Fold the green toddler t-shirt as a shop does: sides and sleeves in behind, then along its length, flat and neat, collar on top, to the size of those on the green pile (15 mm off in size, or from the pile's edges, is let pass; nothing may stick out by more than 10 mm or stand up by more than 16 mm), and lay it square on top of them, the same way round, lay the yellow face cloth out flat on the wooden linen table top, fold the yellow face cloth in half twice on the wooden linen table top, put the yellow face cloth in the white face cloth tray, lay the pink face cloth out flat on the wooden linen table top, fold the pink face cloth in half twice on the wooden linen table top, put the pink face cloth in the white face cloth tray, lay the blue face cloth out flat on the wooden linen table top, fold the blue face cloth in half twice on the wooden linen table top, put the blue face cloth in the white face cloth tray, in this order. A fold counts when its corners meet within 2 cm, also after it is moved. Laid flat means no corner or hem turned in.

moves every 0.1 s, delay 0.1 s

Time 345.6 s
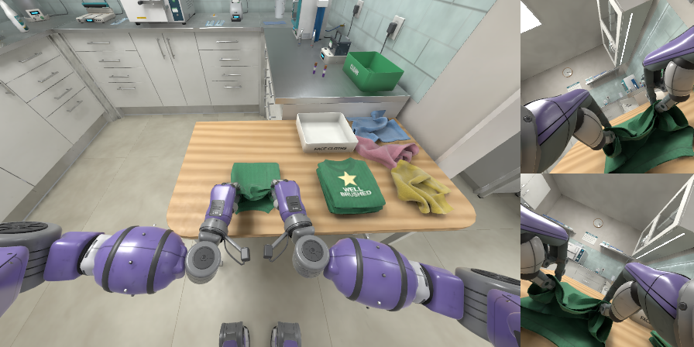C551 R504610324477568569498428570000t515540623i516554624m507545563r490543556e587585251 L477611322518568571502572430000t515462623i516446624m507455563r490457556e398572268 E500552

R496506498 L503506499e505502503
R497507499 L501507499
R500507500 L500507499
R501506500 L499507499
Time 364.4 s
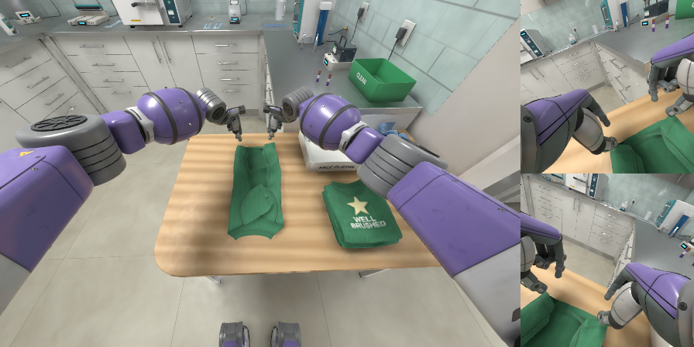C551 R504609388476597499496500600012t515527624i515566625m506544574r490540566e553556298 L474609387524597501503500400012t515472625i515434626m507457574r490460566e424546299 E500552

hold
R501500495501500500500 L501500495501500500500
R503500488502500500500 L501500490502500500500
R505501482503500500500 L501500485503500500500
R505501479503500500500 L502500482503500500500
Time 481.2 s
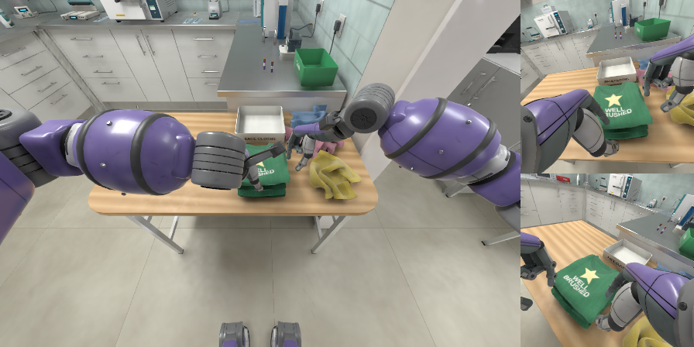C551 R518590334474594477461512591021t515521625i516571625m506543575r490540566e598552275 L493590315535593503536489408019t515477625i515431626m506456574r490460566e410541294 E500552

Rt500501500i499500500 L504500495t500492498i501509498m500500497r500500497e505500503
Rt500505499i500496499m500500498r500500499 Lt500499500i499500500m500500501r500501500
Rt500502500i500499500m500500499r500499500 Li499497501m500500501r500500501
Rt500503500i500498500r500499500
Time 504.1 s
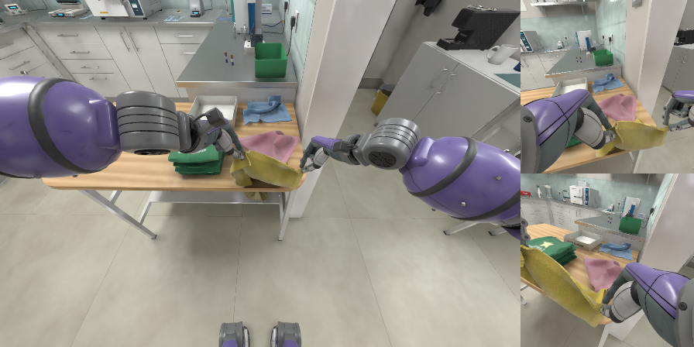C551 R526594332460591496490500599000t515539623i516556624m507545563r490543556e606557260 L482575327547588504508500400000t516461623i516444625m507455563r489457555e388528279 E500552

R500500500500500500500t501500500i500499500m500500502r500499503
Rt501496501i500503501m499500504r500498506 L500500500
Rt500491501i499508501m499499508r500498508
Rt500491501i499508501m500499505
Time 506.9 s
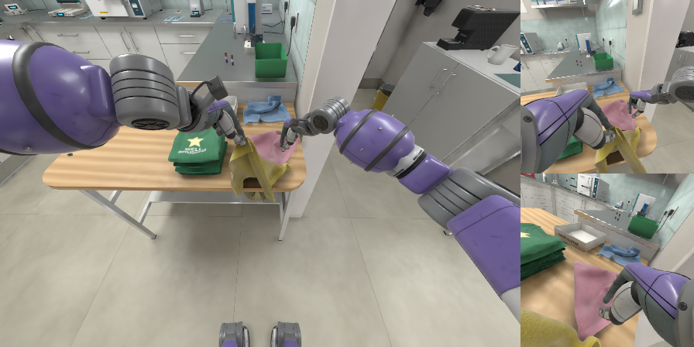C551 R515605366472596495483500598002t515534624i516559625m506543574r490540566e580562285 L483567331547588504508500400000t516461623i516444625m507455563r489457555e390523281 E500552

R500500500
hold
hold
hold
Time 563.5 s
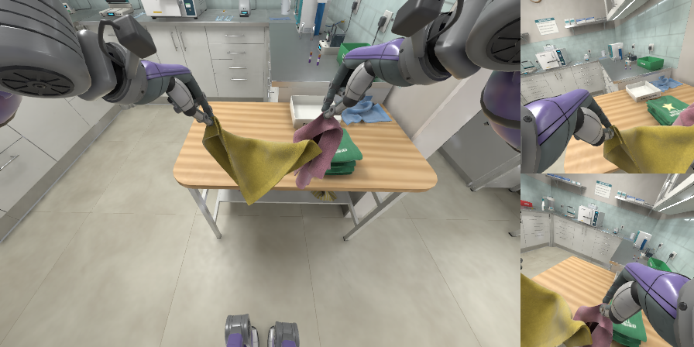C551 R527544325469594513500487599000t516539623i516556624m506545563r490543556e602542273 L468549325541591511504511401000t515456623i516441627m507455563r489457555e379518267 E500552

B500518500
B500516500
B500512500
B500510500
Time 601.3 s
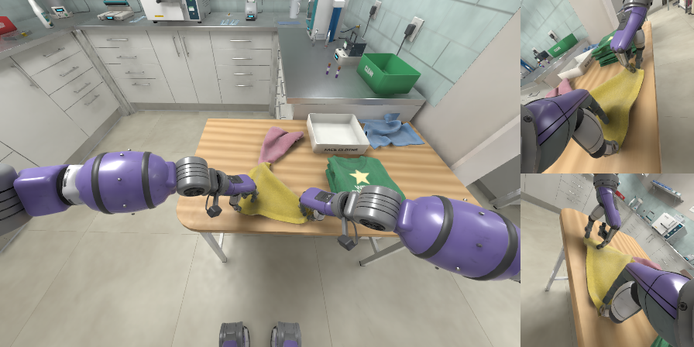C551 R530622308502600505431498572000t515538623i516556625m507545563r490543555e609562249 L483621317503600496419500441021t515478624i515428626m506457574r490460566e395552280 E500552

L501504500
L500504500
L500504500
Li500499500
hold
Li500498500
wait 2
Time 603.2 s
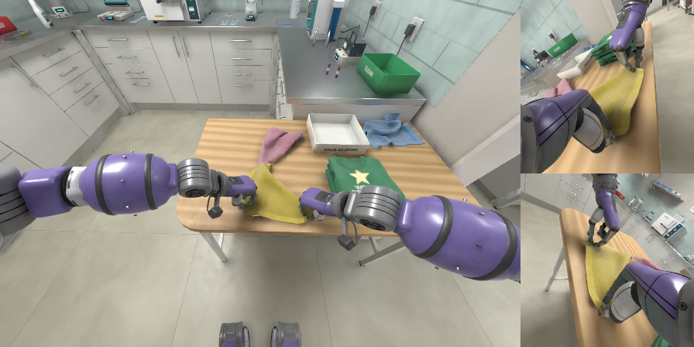C551 R530622308502600505431498572000t515538623i516556625m507545563r490543555e609562249 L483622318504600496419501441000t516463622i517443623m507456567r490460559e395552280 E500552

Lt499505502i499496502r500499501
Lt499507502i499493502m500500502r500500503
Lt499510502i499491502r500501506
Lt499510502i499490502m500502505r500501506
Lt499511502i498490502
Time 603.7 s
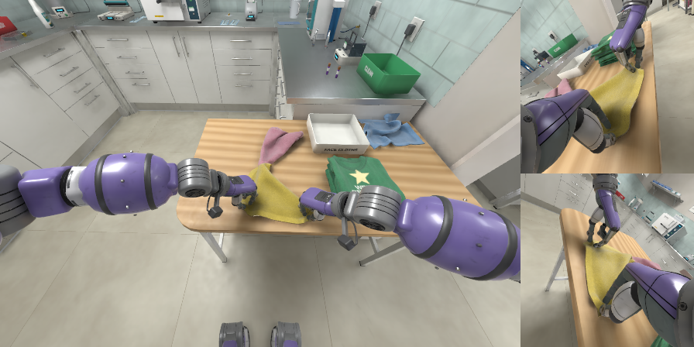C551 R530622308502600505431498572000t515538623i516556625m507545563r490543555e609562249 L483622318504600496419501441004t516467623i516439624m507456568r490460563e395552280 E500552

Lt499510502i498491502m500501504
L498505499t499510502i498491502
L498504499t500509501i499491501m500499502
Lt500507501i499494501
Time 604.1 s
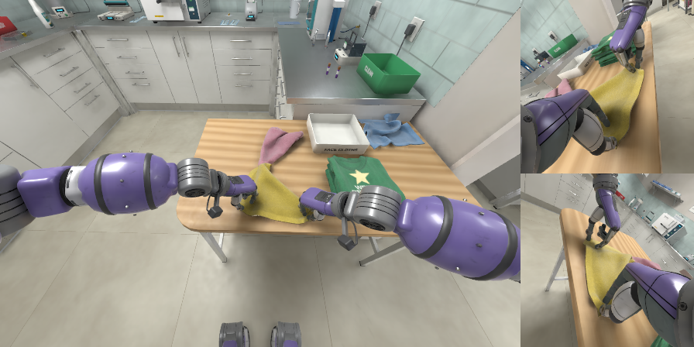C551 R530622308502600505431498572000t515538623i516556625m507545563r490543555e609562249 L483622318504600496419501441012t515473624i515434625m507458573r490460566e395552280 E500552

hold
Lt500498500i500502500
L499504500t500490498i501509498m500500499r500500498
Lt501483496i502515496m500500497r500500497
Lt502483495i503516495
Lt502488497i502511497m500500497r500500497
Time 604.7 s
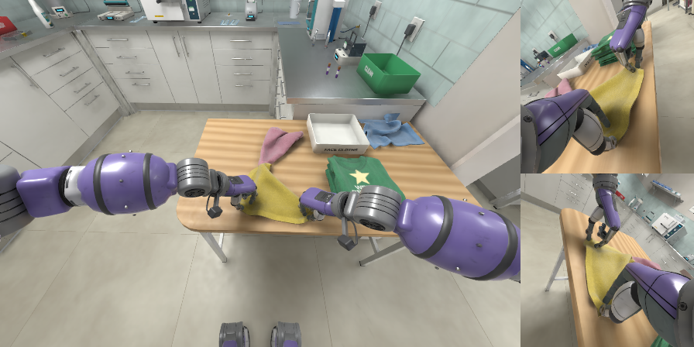C551 R530622308502600505431498572000t515538623i516556625m507545563r490543555e609562249 L483622317503600496419500441004t515467623i516440624m507457572r490460564e395552280 E500552

L500503500m500500497r500500497
L500503500m500500497
Lm500500497r500500497
L499504500t500497500i500503500m500500497
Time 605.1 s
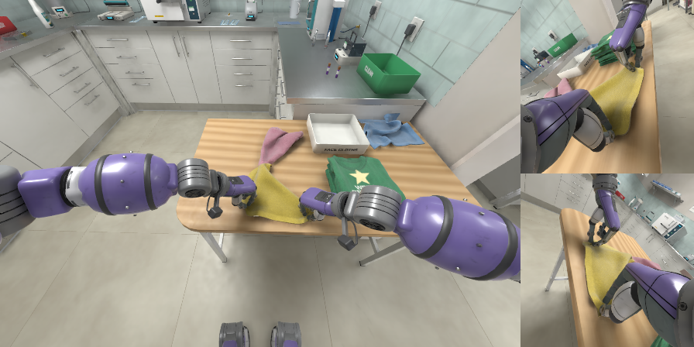C551 R530622308502600505431498572000t515538623i516556625m507545563r490543555e609562249 L483622318503600496419500441000t516461621i517445623m507457568r490460561e395552280 E500552

Lt499500501i499500501m500500497r500499497
Lt500499500i500501500m500500497
L499505500t500500501i500500501m500499498
Lr500499500
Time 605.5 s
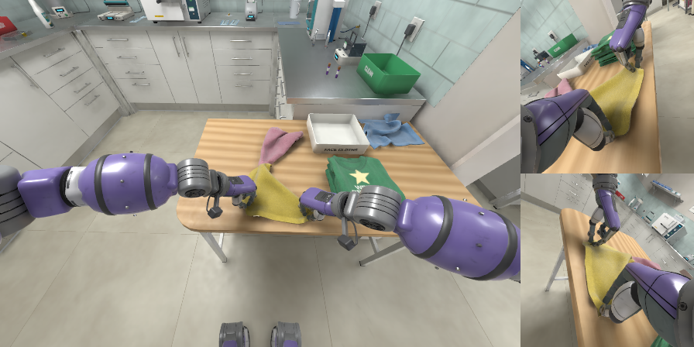C551 R530622308502600505431498572000t515538623i516556625m507545563r490543555e609562249 L483622318504600496419501441000t516461622i517445623m507457564r490459557e395552280 E500552

L499504500t500499500i500501500m500499500
Lt500494498i500505498
Lt500495499r500499499
Lt500490497i501509497
L499504500t501488496i502511496m500499499
hold
Lt501488495i502512495
hold
hold
Lt501488496
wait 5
L499501500
L499502500i502511496
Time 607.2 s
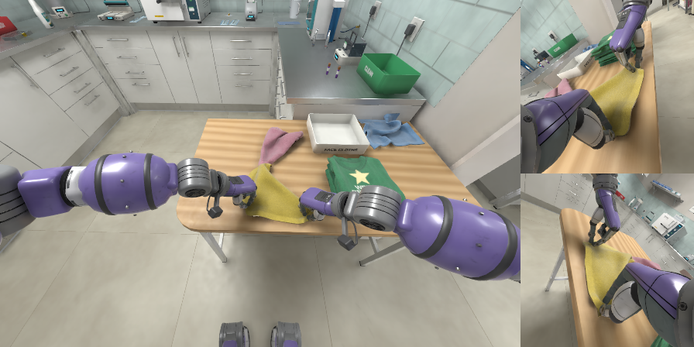C551 R530622308502600505431498572000t515538623i516556625m507545563r490543555e609562249 L483622318504600496419501441000t516460623i517446624m507455563r490457556e395552280 E500552

L499502500t500493497i501508497m499500502r500501502
L499501500t500502500i500499500m499501504r500502506
L499500500t499507501i499494501m499502509r500503507
L499499500t500508502i499493502m500501505r500502507
L500496500498500502500t499512502i498489502
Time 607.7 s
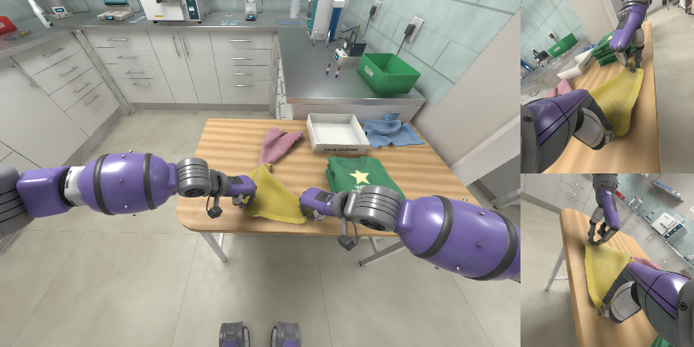C551 R530622308502600505431498572000t515538623i516556625m507545563r490543555e609562249 L483622317503600496419500441000t515461623i516444624m506456567r490459562e395552280 E500552

L500493500497500504500t500509501m500500502
L500491501497500504500t500511500i499488500m500500502r500499501
L500491500497500504500t501500500i500499500m500500502
L501491500497500504500t500503500i500497500m500500502
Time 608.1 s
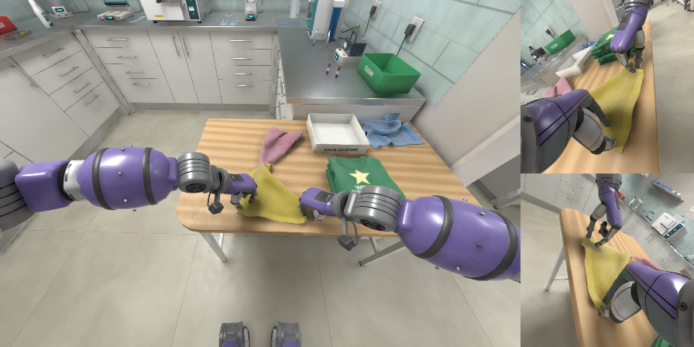C551 R530622308502600505431498572000t515538623i516556625m507545563r490543555e609562248 L483620317499600493419495441014t515474625i515433626m506456572r490460566e396550282 E500552

L501492500497500504500t500503500i500497500m500500502
L500494500498500503500m500500502
Lt500503500
hold
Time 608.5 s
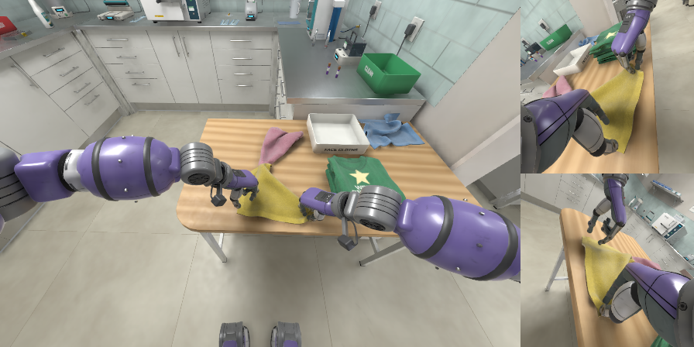C551 R530622308502600505431498572000t515538623i516556625m507545563r490543555e609562248 L482616317494599489420489442020t515477625i515428626m506456574r490460566e397547284 E500552

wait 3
L501501501
L501501502
hold
hold
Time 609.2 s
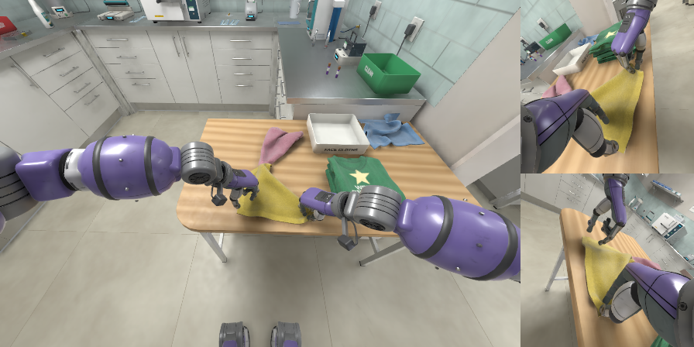C551 R530622308502600505431498572000t515538623i516556625m507545563r490543555e609562249 L483616317494599489420489442022t515478625i515428626m506456574r490460566e397547284 E500552

hold
L501505499i500501500
L501510498t500499500
L501513498501501499500
L501511498
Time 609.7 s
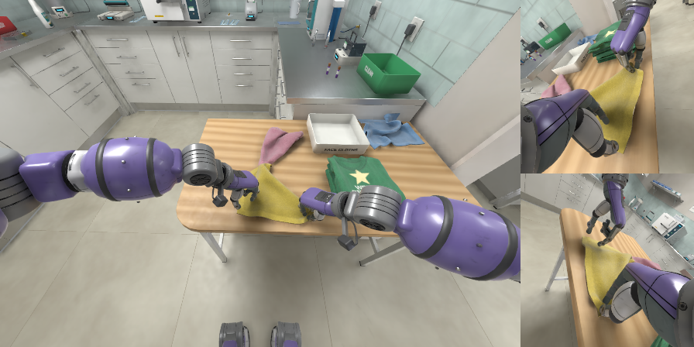C551 R530622308502600505431498572000t515538623i516556625m507545563r490543555e609562249 L483618317494599489420489442021t515478625i515428626m506456574r490460566e398549284 E500552

L500507499
hold
L500501500
Li500500499
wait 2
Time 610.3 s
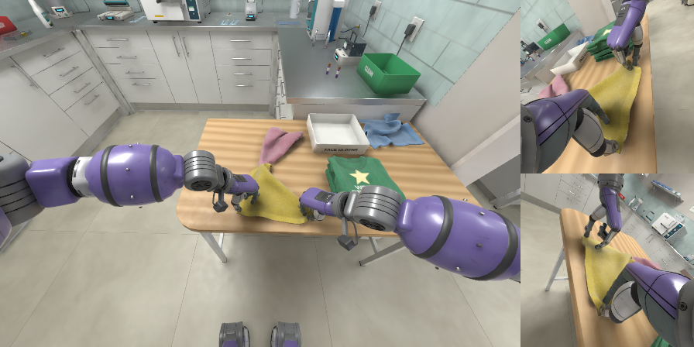C551 R530622308502600505431498572000t515538623i516556625m507545563r490543555e609562249 L483621316495599490419490442020t515478625i515429625m506456574r490460566e398550283 E500552

hold
L500501500i500501500
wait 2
L500501500
L500502500
L500503500
L500503500i500500501
hold
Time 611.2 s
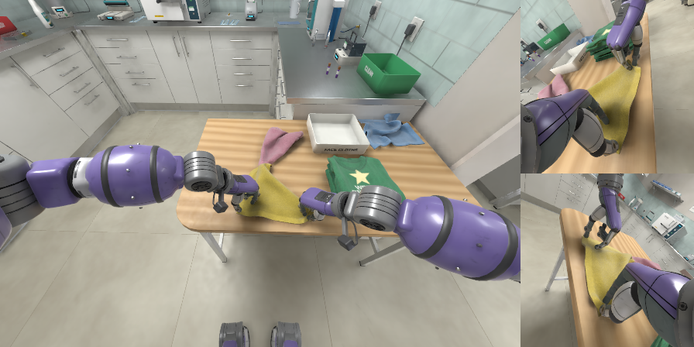C551 R530622308502600505431498572000t515538623i516556625m507545563r490543555e609562249 L483621316495599490419491442020t515478625i515430625m506456574r490460566e398551283 E500552

hold
L499504499
hold
hold
Li500498500
hold
L500503500
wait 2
L499503499500500500500
L499503499501500499500
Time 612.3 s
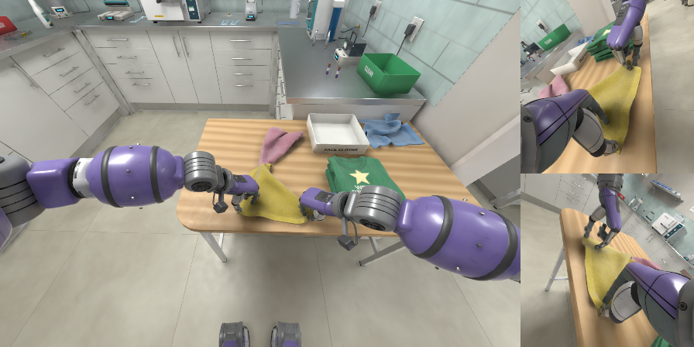C551 R530622308502600505431498572000t515538623i516556625m507545563r490543555e609562249 L483621316495599491419491442020t515478625i515430625m506456574r490460566e398551283 E500552

L499503499502500497500i499497501
L499503499502500496500
L499503499502500496500
L499503500502499496500
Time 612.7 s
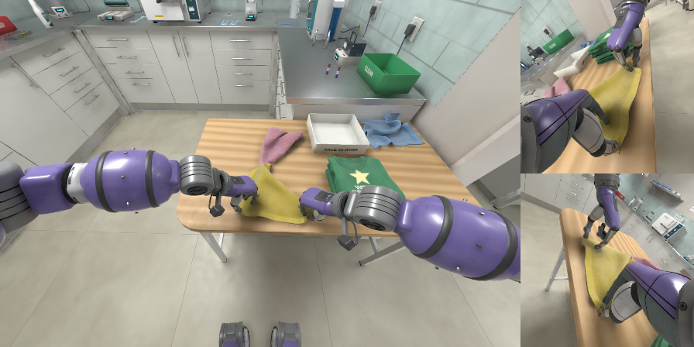C551 R530622308502600505431498572000t515538623i516556625m507545563r490543555e609562249 L483621316500600494419496442020t515478625i515429626m506456574r490460566e396552281 E500552

L500503500502499497500i500497500
L500503500
hold
hold
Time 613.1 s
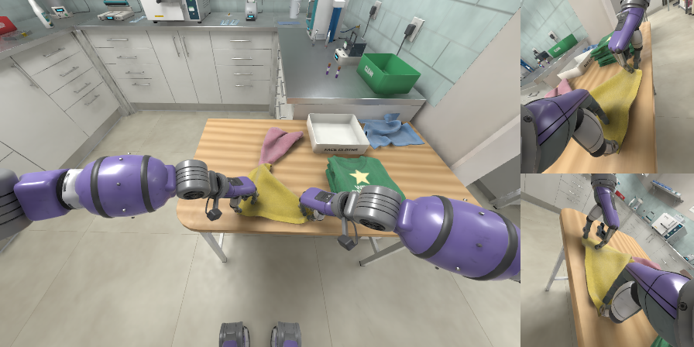C551 R530622308502600505431498572000t515538623i516556625m507545563r490543555e609562249 L483622316503600496419501441020t515478625i515428625m506456574r490460566e394553279 E500552

L500503500
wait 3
Lt500497500i500502500
L501503501t501493499i501506499m500500498r500500499
L502503502t501487497i501512497m500500497r500500497
Lt501482496i502517496m500500497
L501503501t501486496m500500497r500500497
L501502501t501491498i502509498m500500497r500500497
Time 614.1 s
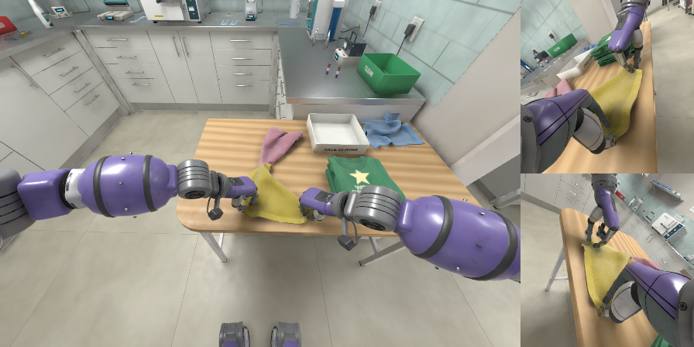C551 R530622308502600505431498572000t515538623i516556625m507545563r490543555e609562249 L484622316503600496419500441000t516461621i517443622m506456571r490459563e395553279 E500552

L502502502t501495499i501506499m500500497
L502502502t500498500i500502500m500500497r500500497
L502502501t500498500i500502500m500500497
L502503501t499499501i499500501m500500497r500499497
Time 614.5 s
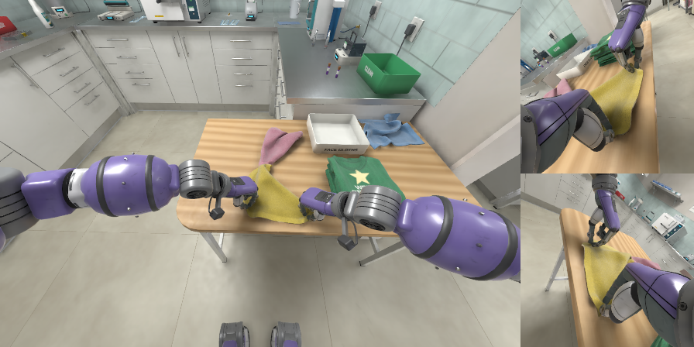C551 R530622308502600505431498572000t515538623i516556625m507545563r490543555e609562249 L484623317503600496419500441000t516459621i517446622m507456567r490459559e395553280 E500552

Lt500500501m500500497r500499497
L502503501i499498501m500499498
L502504502r500499499
L502503502t500501501
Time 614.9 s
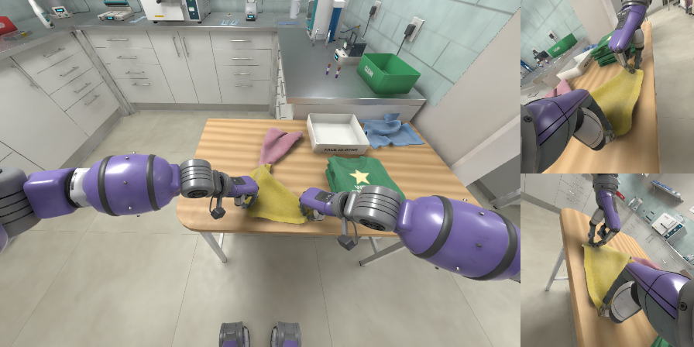C551 R530622308502600505431498572000t515538623i516556625m507545563r490543555e609562249 L485622317504600496419500441000t516460622i517446623m507456564r490458557e396554280 E500552

Lt500497499i500502500m500500501r500499501
L501503502t501491497i501507498
L502503502t501489496i502508497m500500499r499500500
L502503502i502508497
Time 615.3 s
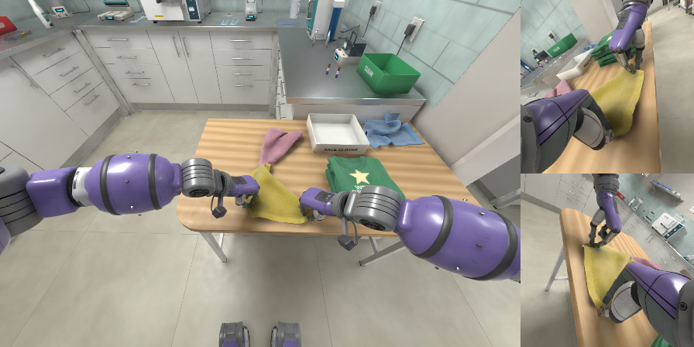C551 R530622308502600505431498572000t515538623i516556625m507545563r490543555e609562249 L485622318504600496419500441000t516458622i517448623m507456564r490457557e397554281 E500552

Li501508497r500500499
L501503501t500490497r500499499
L502503501
L502503502
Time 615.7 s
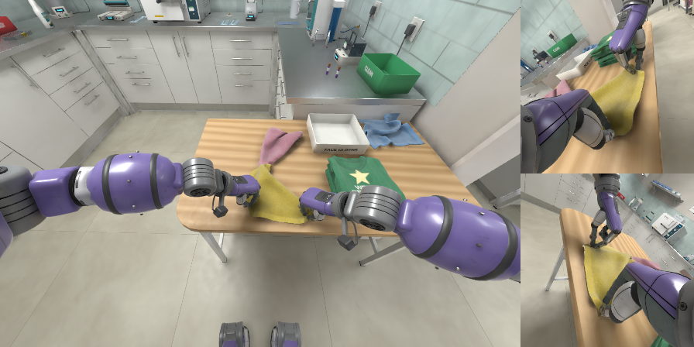C551 R530622308502600505431498572000t515538623i516556625m507545563r490543555e609562249 L486622318504600496419501441000t516458622i517449623m507455563r490457556e397554281 E500552

Lt501489496i502509496
hold
hold
L501503501
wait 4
L500499500i501509497
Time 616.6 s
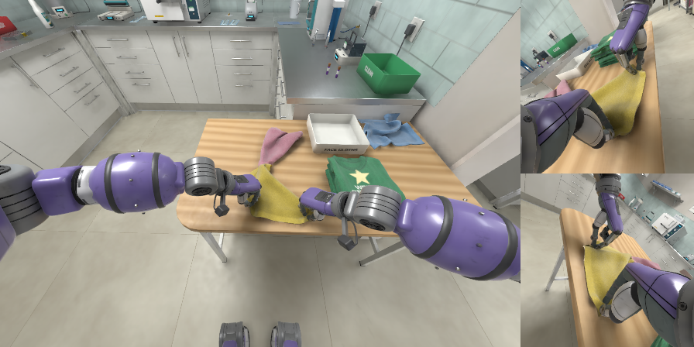C551 R530622308502600505431498572000t515538623i516556625m507545563r490543555e609562249 L487622319504600496419500441000t516458622i518448623m507455563r489457556e398554282 E500552

L500498500t501490496i501508497
L500497501t500494498i500505498m500500502r500501502
L500496501500499500500t500503501i499497501m500500504r501503506
L498495500500494500500t499510502i498491502m500500507r500501507
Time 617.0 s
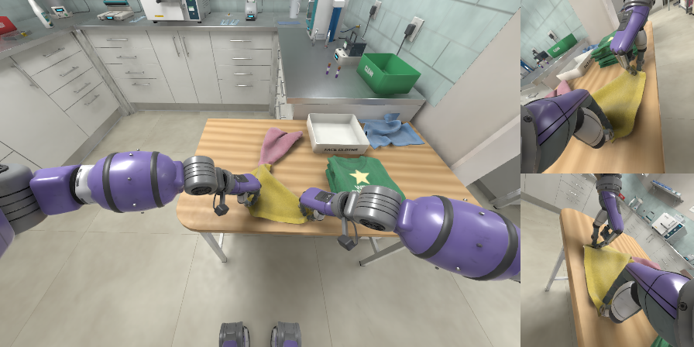C551 R530622308502600505431498572000t515538623i516556625m507545563r490543555e609562249 L486621318503600496419500441000t515458622i517447624m507456564r490457557e397553282 E500552

L497495500500487500500i499492502m500501505r500501506
L496495500500483499500t500511501i499491501m500500503r500501505
L496496501500483499500t500504500i499497500m499500502
L495496501500483499500t500507500i499494500m499500502
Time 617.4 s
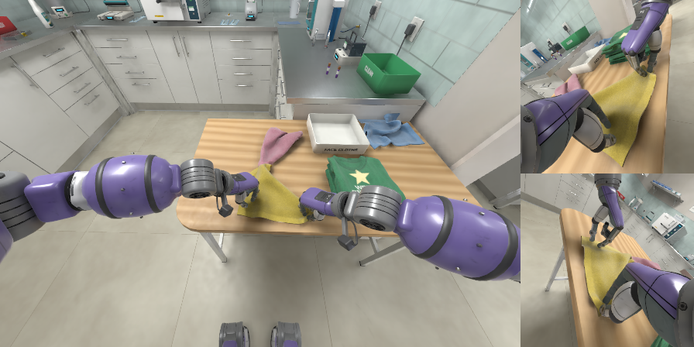C551 R530622308502600505431498572000t515538623i516556625m507545563r490543555e609562249 L485619318505600497433501426008t515470624i516437626m507456570r490460566e396556279 E500552

L496496500500483499500t500502500i499498500m500500502
L495496500500483499500t500507500i500493500m500500502
L496496500500483499500t500502500i500498500m500500502
L496495500500483499500t500507500i500493500e502505499
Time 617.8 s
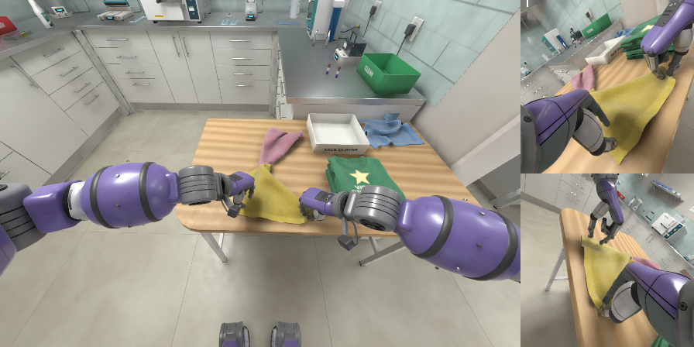C551 R530622308502600505431498572000t515538623i516556625m507545563r490543555e609562249 L483617319507600498450502413015t515474624i515432625m506456573r490460566e396559277 E500552

L496496500500483500500t500502500i500498500
L496496500500483500500t500507500i500493500
L496496500500484499500
L497498500500490500500
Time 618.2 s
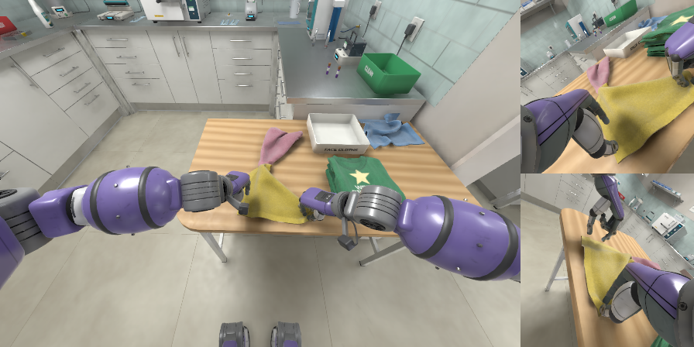C551 R530622308502600505431498572000t515538623i516556625m507545563r490543555e609562248 L481615318509600500475502403025t515481624i515425626m506456574r490460566e397563276 E500552

L499499501500496500500
hold
hold
L498504499499499500500
L497508499499497500500
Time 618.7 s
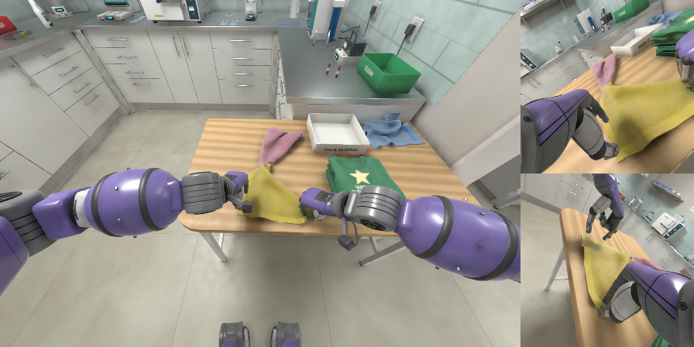C551 R530622308502600505431498572000t515538623i516556625m507545563r490543555e609562248 L481615319509600500479502402028t515482624i515424626m506456574r490460566e398563276 E500552

L496511499499495501500
L496511499499494501500
L496511500499494500500
L496509500499496500500
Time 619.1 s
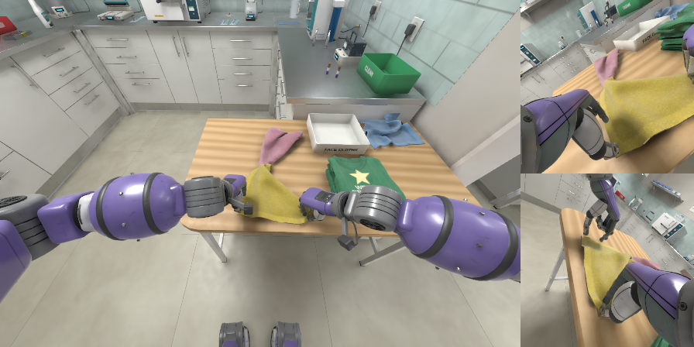C551 R530622308502600505431498572000t515538623i516556625m507545563r490543555e609562248 L479619318508600499485500401028t515482624i515424626m506456574r490460566e398565275 E500552

L497506500
hold
hold
hold
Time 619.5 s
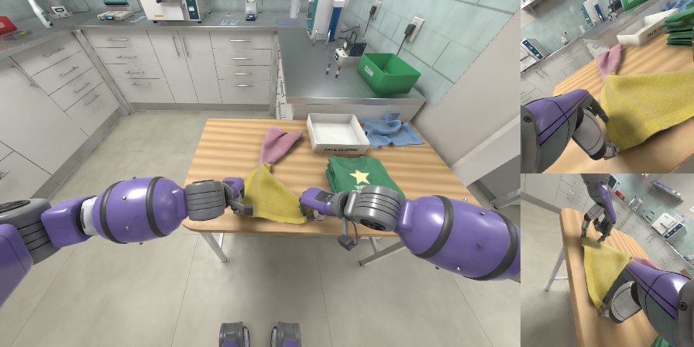C551 R530622308502600505431498572000t515538623i516556625m507545563r490543555e609562249 L478621318508600499488500401028t515482624i515424626m506456574r490460566e398566274 E500552

hold
L501502500
L501503500
L501503500
L500503500
L500503500i500499500
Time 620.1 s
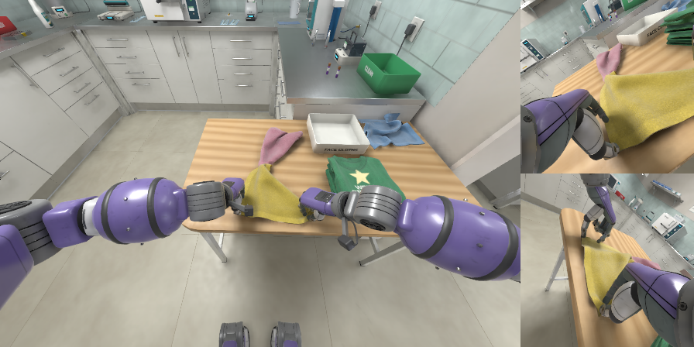C551 R530622308502600505431498572000t515538623i516556625m507545563r490543555e609562249 L478622318508600499488500401028t515483624i515424625m506456574r490460566e398567274 E500552

L500503500
Lt501500501
Lt501497500i500502500
Lt501493499i501507499m500500499r500500498
L500504500t501489498i501511498m500500497r500500497
Li501509499r500500497
